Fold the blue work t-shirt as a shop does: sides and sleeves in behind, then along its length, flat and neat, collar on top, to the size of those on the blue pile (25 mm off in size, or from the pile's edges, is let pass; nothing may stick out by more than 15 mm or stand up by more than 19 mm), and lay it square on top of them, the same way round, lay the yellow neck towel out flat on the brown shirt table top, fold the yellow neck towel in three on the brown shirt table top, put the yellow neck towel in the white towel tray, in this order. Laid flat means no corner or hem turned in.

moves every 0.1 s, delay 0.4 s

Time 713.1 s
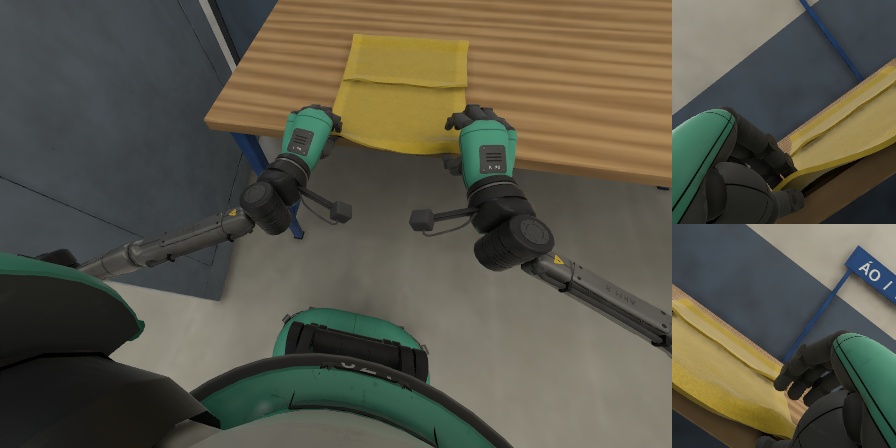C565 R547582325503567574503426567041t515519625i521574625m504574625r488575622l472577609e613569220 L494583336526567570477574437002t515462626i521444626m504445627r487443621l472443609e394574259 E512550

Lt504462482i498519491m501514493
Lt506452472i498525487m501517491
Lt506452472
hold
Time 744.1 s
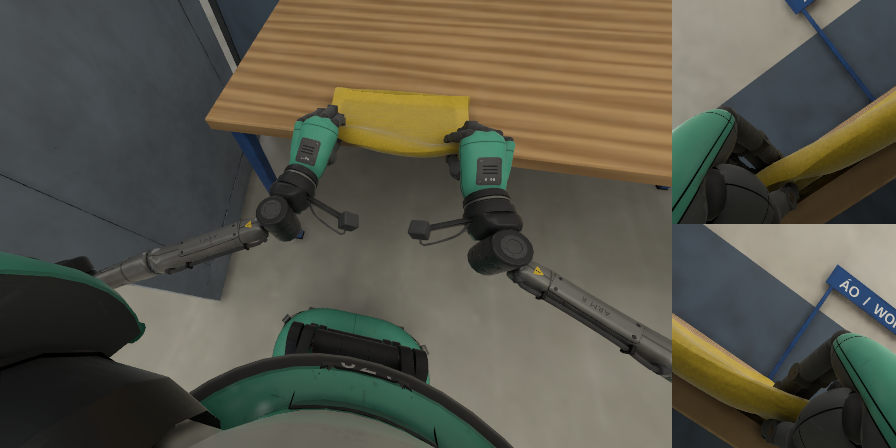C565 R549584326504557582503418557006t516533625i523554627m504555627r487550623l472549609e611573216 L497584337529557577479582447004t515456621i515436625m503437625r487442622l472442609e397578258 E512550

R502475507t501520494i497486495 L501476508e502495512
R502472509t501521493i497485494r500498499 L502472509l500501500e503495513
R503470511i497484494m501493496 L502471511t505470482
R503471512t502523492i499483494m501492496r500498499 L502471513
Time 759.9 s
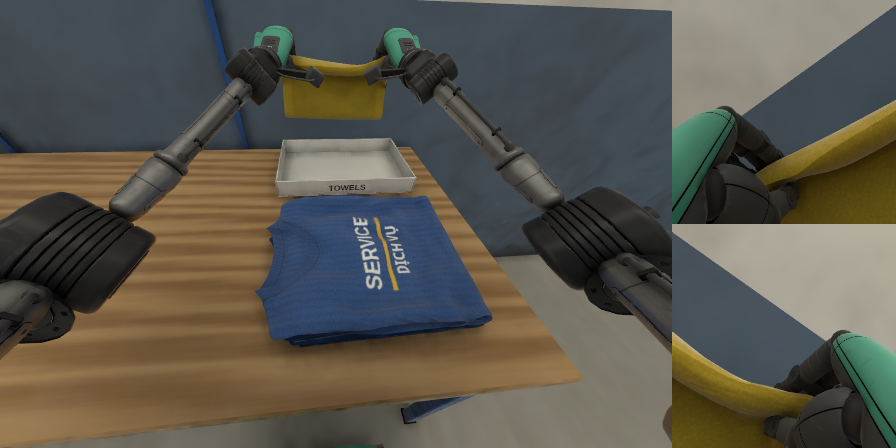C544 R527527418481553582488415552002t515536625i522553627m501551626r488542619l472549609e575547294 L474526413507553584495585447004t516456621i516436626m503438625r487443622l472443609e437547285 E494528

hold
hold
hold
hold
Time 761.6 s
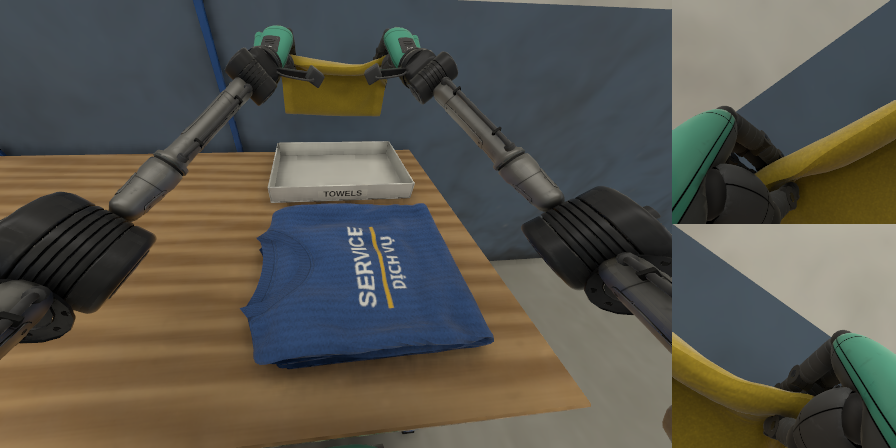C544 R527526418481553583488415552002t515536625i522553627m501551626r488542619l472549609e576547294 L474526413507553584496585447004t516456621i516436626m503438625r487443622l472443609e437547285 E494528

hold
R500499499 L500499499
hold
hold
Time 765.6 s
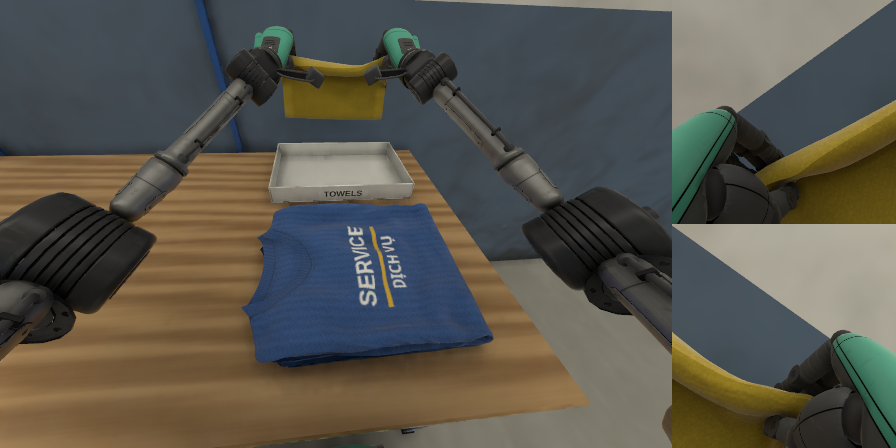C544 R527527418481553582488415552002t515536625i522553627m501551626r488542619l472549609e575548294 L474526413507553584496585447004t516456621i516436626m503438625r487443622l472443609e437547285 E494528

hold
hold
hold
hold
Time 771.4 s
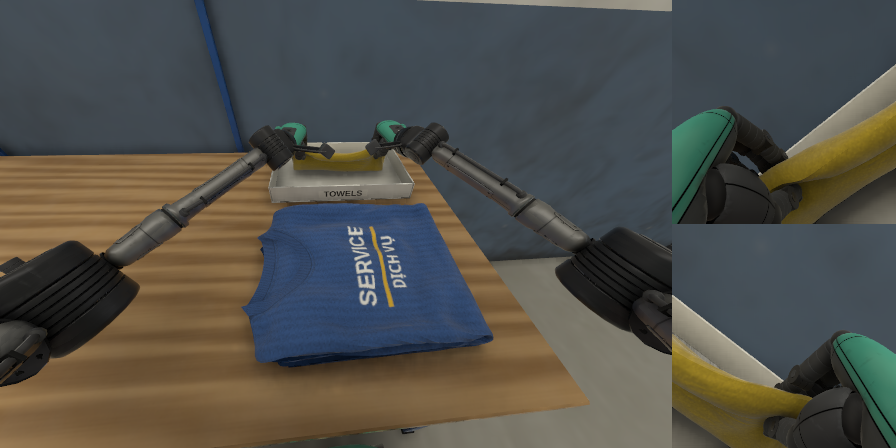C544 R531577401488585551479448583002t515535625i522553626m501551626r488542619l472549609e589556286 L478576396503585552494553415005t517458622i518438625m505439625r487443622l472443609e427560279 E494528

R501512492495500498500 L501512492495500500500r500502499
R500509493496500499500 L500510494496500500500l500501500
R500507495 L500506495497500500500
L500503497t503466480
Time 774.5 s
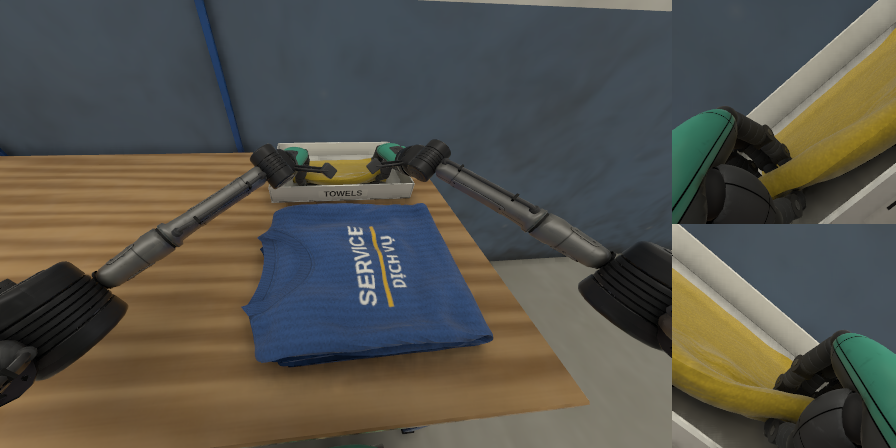C544 R532587391491591540478459588027t515526624i521568626m503569626r486567622l471571610e594557283 L479586385503591541493541409030t516474624i521429625m504428625r488429622l472427610e424564277 E494528

R499495495i500499500 L500495495
R499494495498500500500t500501500 L501493495498500501500t500499500
R500492495498500499500 L501492495498500501500
R500489495 L502489496498500500500
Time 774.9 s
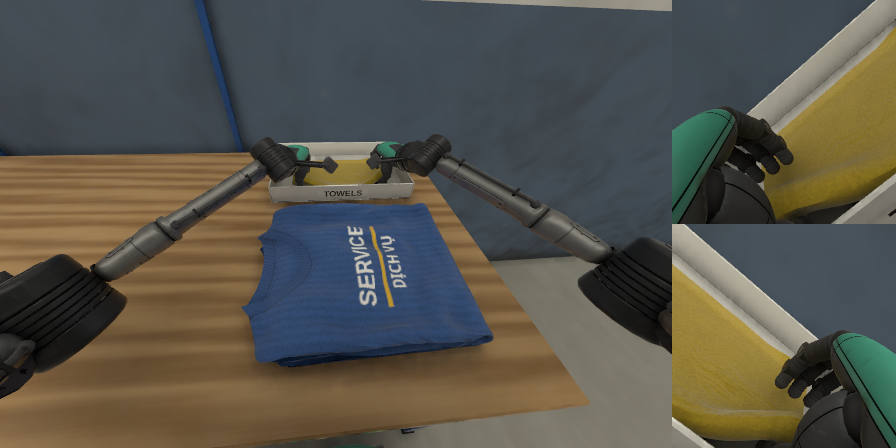C544 R532586390491593537478462590044t515517624i521576625m504576625r487575621l472578609e594556283 L480585385503593538493538408044t515483624i521424625m504424625r487425622l472422609e424562278 E494528

R500487495499500500500 L501488496
R500484496 L501485496
R500482497 L500481497
R500479497 L500478497
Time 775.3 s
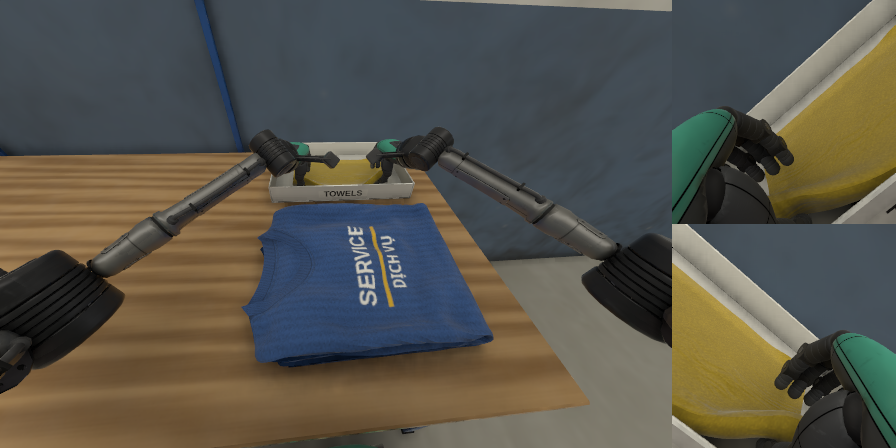C544 R532583388492594534477465591042t515518624i521576625m504576625r487576621l472578609e595555283 L480582383502594535493535407043t515482624i521424625m504425625r488424622l472422609e424561278 E494528

R500477498 L500477497
R501474498 L499475498
R501474498e501487502 L498473499
R501482499 L499482499
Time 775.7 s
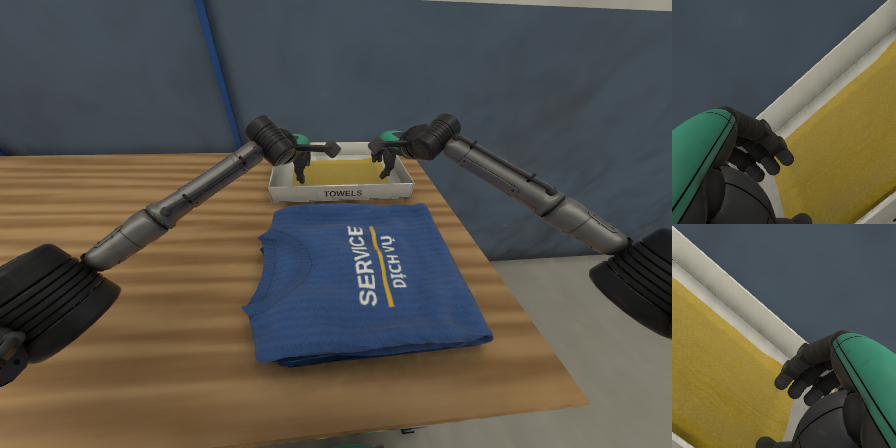C544 R532576387492594533477466591042t515518624i521576625m504576625r487576621l472578609e596552283 L480575381503594534493534406043t515482624i521424625m504425625r488424622l472422609e423558279 E494528

R501493499
hold
hold
R500494499501500500500t500497500i500503500m500503500r500503500l500503500 L499494499501500500500t500503500i500497500m500497500r500497500l500497500
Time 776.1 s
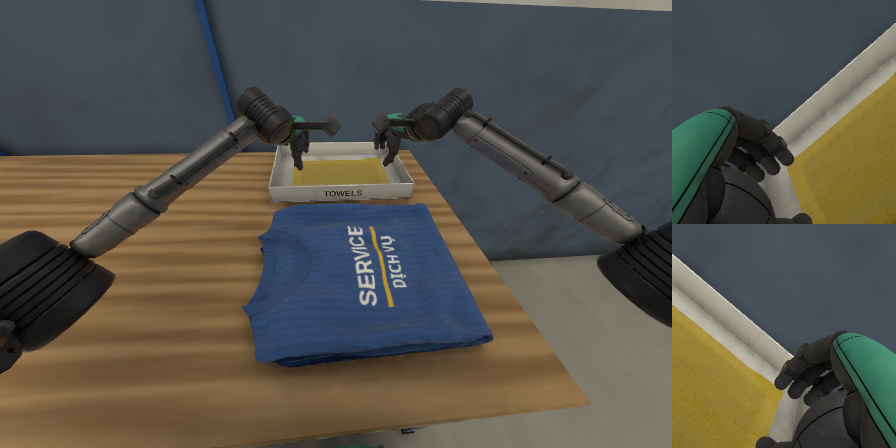C544 R532566386492594533477466591042t515518624i521576625m504576625r487576621l472578609e596548284 L480565381503594534493534406043t515482624i521424625m504425625r488424622l472422609e423554280 E494528

R501487498t500491500i500509500m500509500r500509500l501507500 L498487497502500500500t500508500i500492500m500491500r500491500l500492500
R503479496502500501500t500486500i500513500m500513500r500513500l501510500 L497480496503500500500t500513500i500487500m500486500r500487500l501490500
R504475495503500501500t500489500l501508500 L496476495503500500500m500489500e492491500
R505471494504500501500r500506500 L494472493503500500500
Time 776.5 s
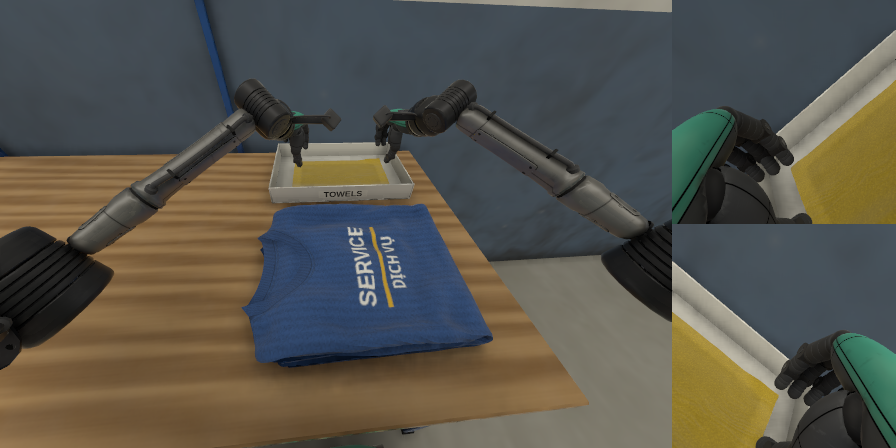C544 R533566386492594533477466591042t515518624i521576625m504576625r487576621l472578609e596548284 L480565381503594534493534406043t515482624i521424625m504425625r488424622l472422609e423554280 E494528

R505469493504500501500 L492470492504500500500l500497499
R507467493504500501500l500502500 L492468491504499499500l499497499
R508468492504500501500l499502499 L491469490504499499500
R509470491504500501500 L490469490504499500500
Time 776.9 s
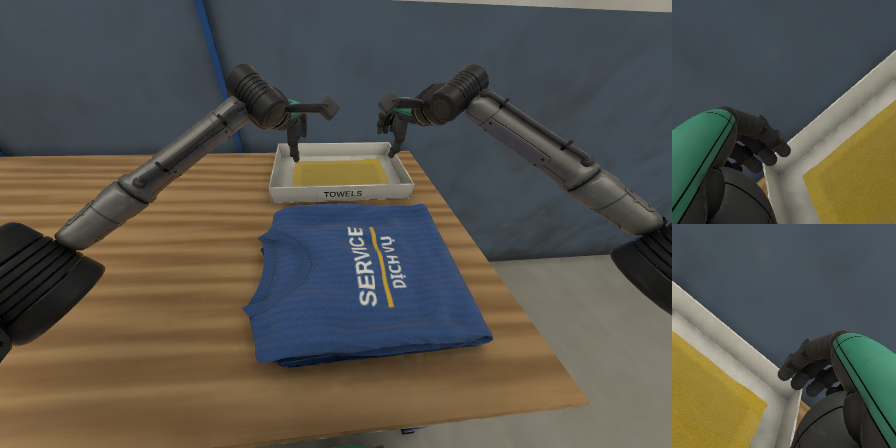C544 R534556385491593537478462590068t515506624i521588625m504588625r487589621l473589609e598545283 L478556379503592538493538408067t515494624i521412625m504411625r488411622l473412609e420551280 E494528

R510471491504501501500e510490493 L488471489504499500500
R510473491504501501500 L488473489504500500500
R509476492504501501500 L489476490504500500500
R507481493503500500500 L491481492503499500500
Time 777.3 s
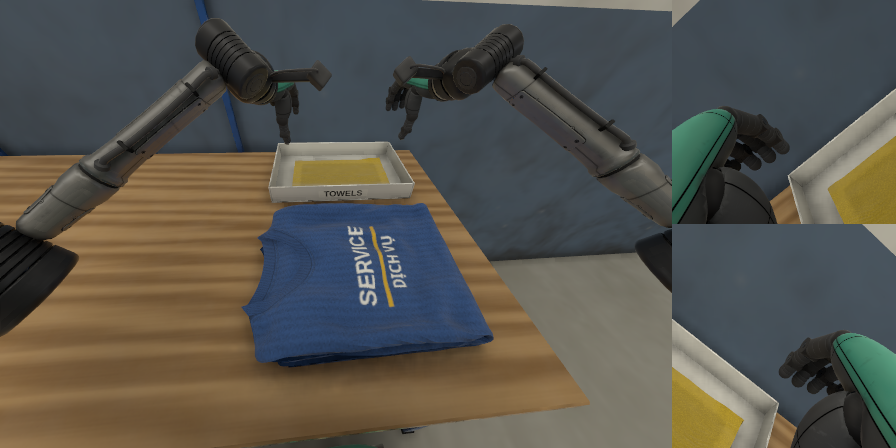C544 R537543382490590542479456587070t515504624i521589625m504589625r487590621l473589609e601542282 L475543375503590544494544410070t515496624i521411625m504411625r488411622l472409608e416548279 E494528

R506487495502500500500 L494487494
R504494498 L497493497501500500500
R501498499
hold
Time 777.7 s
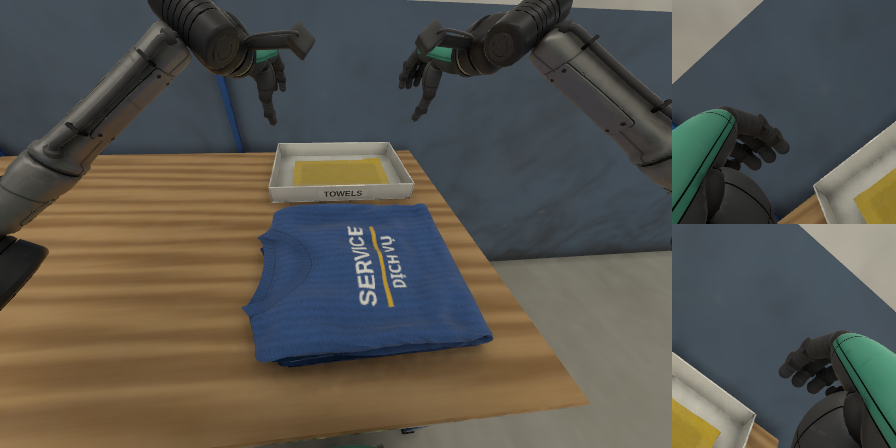C544 R541532379489587548480451585070t515504624i521589625m504589625r487590621l473588610e604539279 L470532371503587549495549413070t515496624i521411625m504411625r488411622l472409608e412546278 E494528

hold
hold
B494500500
B483500500
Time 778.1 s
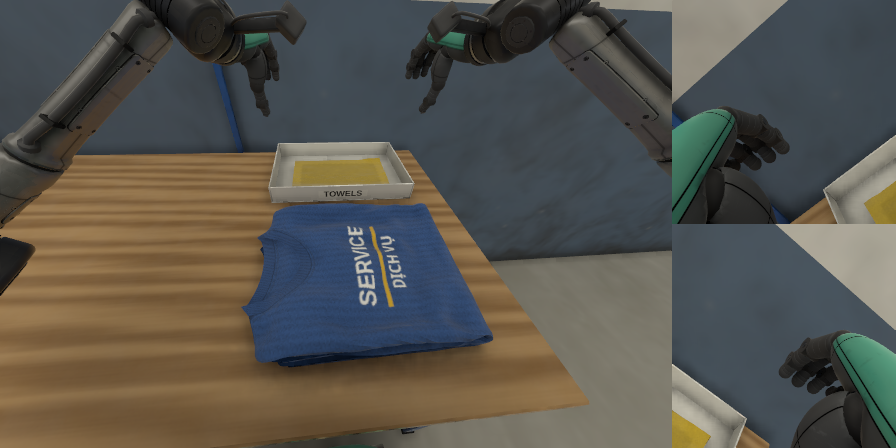C544 R542529378489587549480450584070t515504624i521589625m504589625r487590621l473588610e605539279 L469529370503586550495550414070t515496624i521411625m504411625r488411622l472409608e411545277 E494528

L500498497 B471500500
B460500500
B450500500
B443500499
B438500499
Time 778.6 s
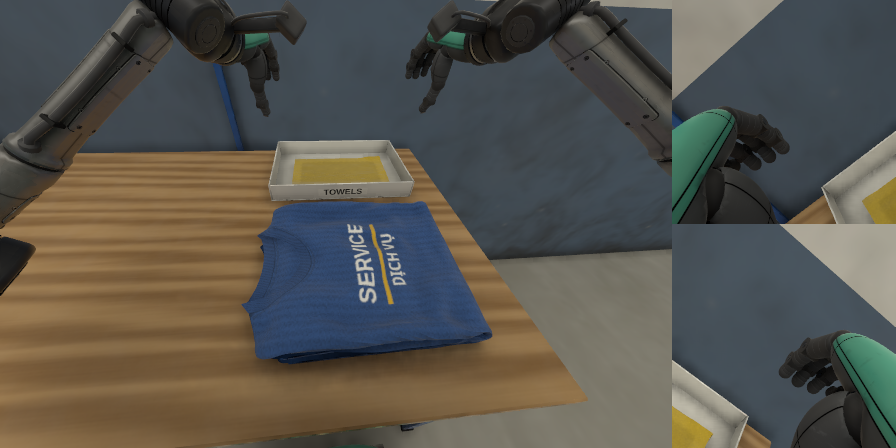C544 R542530377489587548480451585070t515504624i521589625m504589625r487590621l473588610e605538275 L469530370503587550495550413070t515496624i521411625m504411625r488411622l472409608e412545274 E494528

B435500500
B434500500
B436500500
B440500499
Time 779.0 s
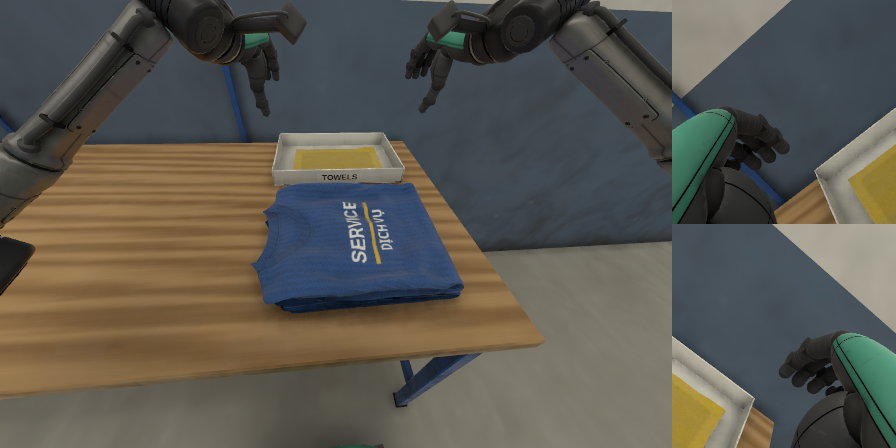C544 R542529378489587549480450584070t515504624i521589625m504589625r487590621l473588610e605539275 L469529370503586550495550414070t515496624i521411625m504411625r488411622l472409608e412545274 E494528

B445500499
R500501502 B453500500
B463500500
B475500500
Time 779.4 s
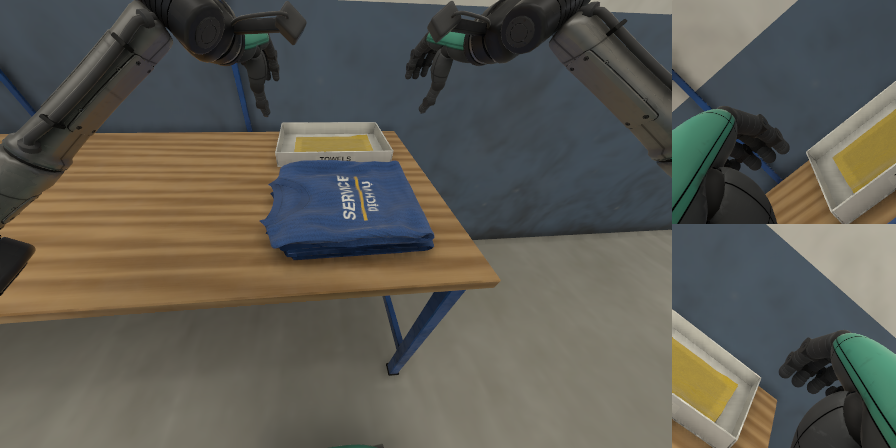C544 R542529378489587549480450584070t515504624i521589625m504589625r487590621l473588610e605539276 L469529370503586550495550414070t515496624i521411625m504411625r488411622l472409608e412545275 E494528

B486500500
hold
hold
hold
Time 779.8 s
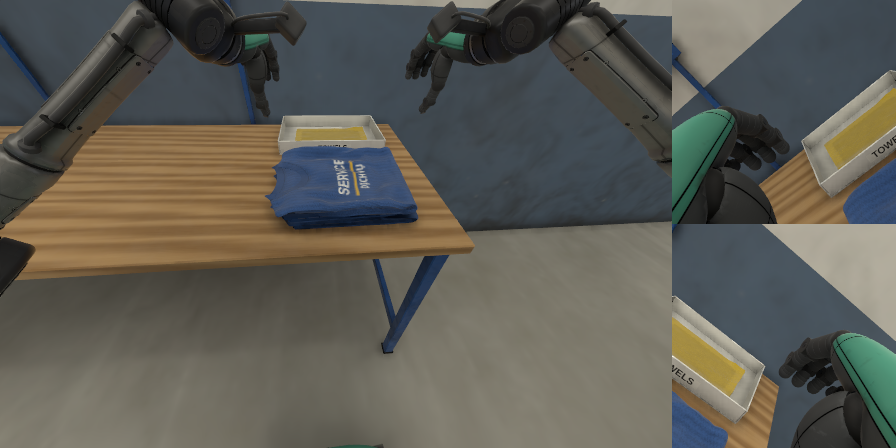C543 R542529378489586549480450584070t515504624i521589625m504589625r487590621l473588610e605539279 L469529370503586551495551414070t515496624i521411625m504411625r488411622l472409608e411545277 E494528

hold
hold
hold
hold
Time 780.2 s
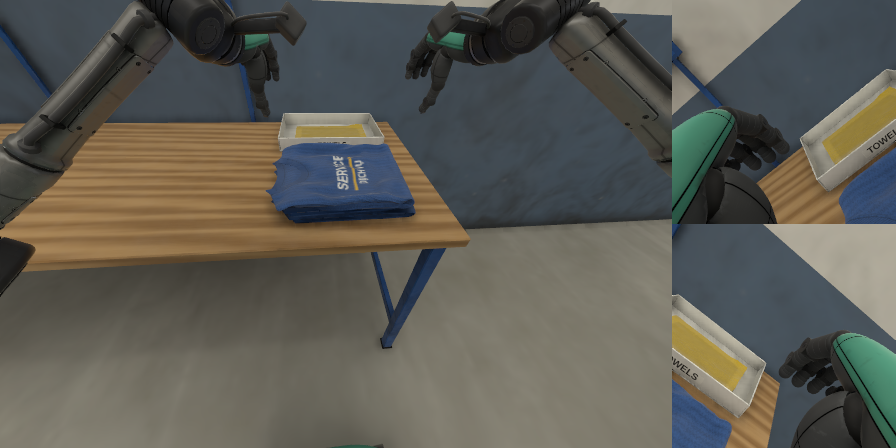C544 R542530378489587549480450584070t515504624i521589625m504589625r487590621l473588610e605539278 L469529370503587550495550414070t515496624i521411625m504411625r488411622l472409608e411545277 E494528

hold
hold
hold
hold
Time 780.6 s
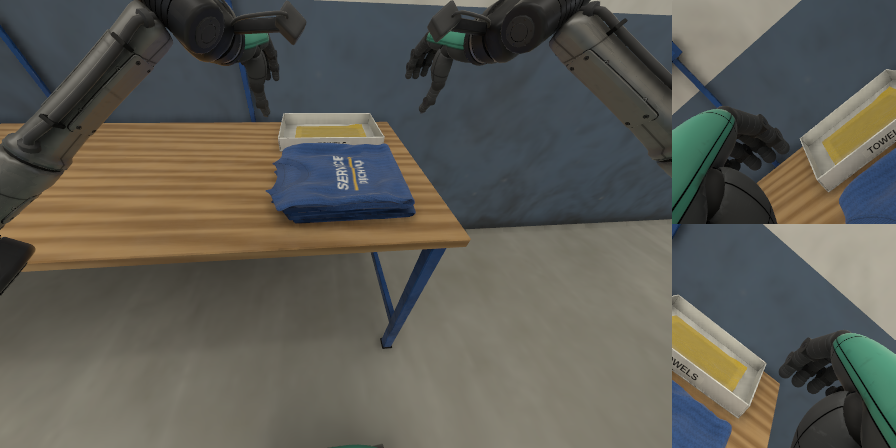C544 R542529378489587549480450584070t515504624i521589625m504589625r487590621l473588610e605539279 L469529370503586550495550414070t515496624i521411625m504411625r488411622l472409608e411545277 E494528

hold
hold
hold
hold
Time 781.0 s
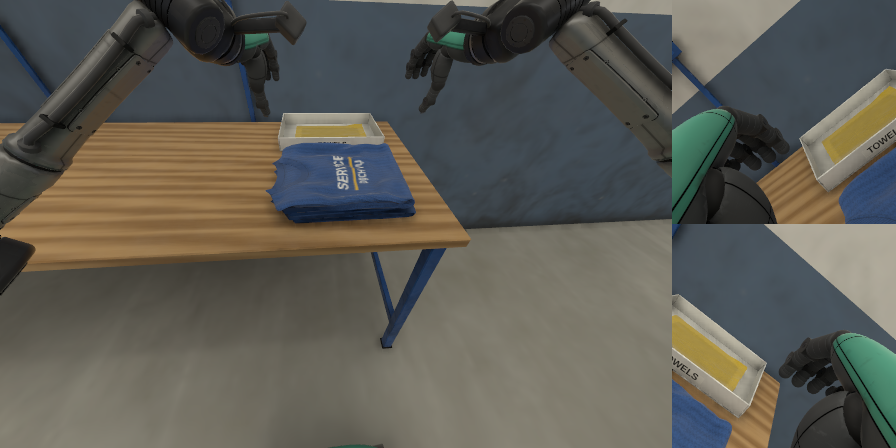C544 R542529378489587549480450584070t515504624i521589625m504589625r487590621l473588610e605539279 L469529370503586550495550414070t515496624i521411625m504411625r488411622l472409608e411545277 E494528

hold
hold
hold
hold
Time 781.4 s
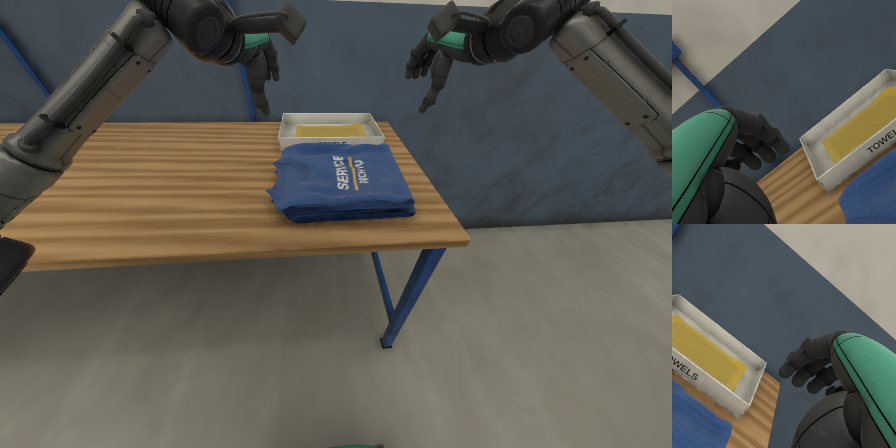C544 R542529378489587549480450584070t515504624i521589625m504589625r487590621l473588610e605539279 L469529370503586550495550414070t515496624i521411625m504411625r488411622l472409608e411545277 E494528

done
